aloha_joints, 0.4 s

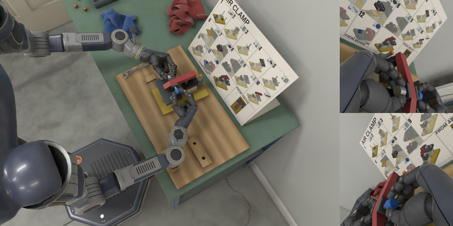R joints 21 1 -18 77 97 -52 -10, 495 -29 128, 8 100 0, 99 -8 -7, 11, tips 15 31 124, 24 58 126, 6 57 125, -10 43 56, -22 41 51. L joints 69 31 -94 78 117 -38 5, 498 52 132, -6 -99 -9, -97 4 25, 11, tips 13 -33 124, 24 -57 125, 7 -60 125, -10 -43 56, -22 -42 51. Torso joints 696. Base. Camera 267 -411 1049, 16 33 -93, 88 -48 -2
[1.212, 0.549, -1.644, 1.366, 2.044, -0.665, 0.085, 0.12, 0.013, -0.033, 0.124, 0.024, -0.057, 0.125, 0.007, -0.060, 0.125, -0.010, -0.043, 0.056, -0.022, -0.042, 0.051, 0.363, 0.016, -0.315, 1.341, 1.697, -0.899, -0.182, 0.11, 0.015, 0.031, 0.124, 0.024, 0.058, 0.126, 0.006, 0.057, 0.125, -0.010, 0.043, 0.056, -0.022, 0.041, 0.051, 0.696, 0.000, 0.000, 0.000]

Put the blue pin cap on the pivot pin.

[1.210, 0.549, -1.643, 1.365, 2.044, -0.665, 0.085, 0.00, 0.016, -0.053, 0.117, 0.021, -0.048, 0.122, 0.006, -0.050, 0.121, -0.011, -0.042, 0.056, -0.021, -0.042, 0.051, 0.357, 0.020, -0.320, 1.338, 1.701, -0.888, -0.183, 0.00, 0.016, 0.048, 0.119, 0.022, 0.049, 0.123, 0.006, 0.049, 0.121, -0.010, 0.043, 0.056, -0.021, 0.041, 0.052, 0.696, 0.000, 0.000, 0.000]
